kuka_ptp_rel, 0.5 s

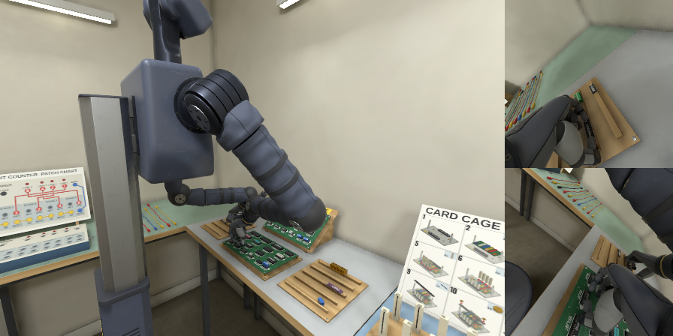R joints 36 19 -88 92 49 -42 -18, 315 82 21, 0 0 -100, -1 100 0, 8, tips 18 30 106, 18 63 107, 6 44 72, -10 40 64, -21 39 58. L joints 10 5 -19 80 -28 -99 107, 453 260 5, 1 0 -100, 2 -100 0, 19, tips 17 -22 107, 17 -69 108, 7 -44 75, -10 -40 66, -21 -39 60. Torso joints 861. Base. Camera -169 -650 506, 60 78 -18, 79 -61 0

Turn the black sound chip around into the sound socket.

R: PTP_REL {A1 -0.07, A2 0.29, A3 -0.10, A4 -0.35, A5 0.37, A6 0.52, A7 -0.60}
R: GRIP(0.0)
R: SET_thumb({thumb_x 0.0, thumb_y 2.5, thumb_z 2.1})
R: SET_index({index_x 0.3, index_y -2.7, index_z 2.4})
R: SET_middle({middle_x -0.4, middle_y -0.2, middle_z 3.4})
R: SET_ring({ring_x 0.1, ring_y -0.2, ring_z 2.3})
R: SET_little({little_x -0.4, little_y -0.4, little_z 1.6})
L: PTP_REL {A1 -0.10, A2 0.06, A3 0.05, A4 1.23, A5 -0.08, A6 -0.95, A7 -0.56}
L: GRIP(3.7)
L: SET_thumb({thumb_x 0.0, thumb_y -2.3, thumb_z -1.4})
L: SET_index({index_x 0.8, index_y 3.5, index_z -1.3})
L: SET_middle({middle_x 0.0, middle_y -0.1, middle_z -4.8})
L: SET_ring({ring_x 0.0, ring_y 0.0, ring_z -4.4})
L: SET_little({little_x 0.7, little_y -0.5, little_z -4.1})
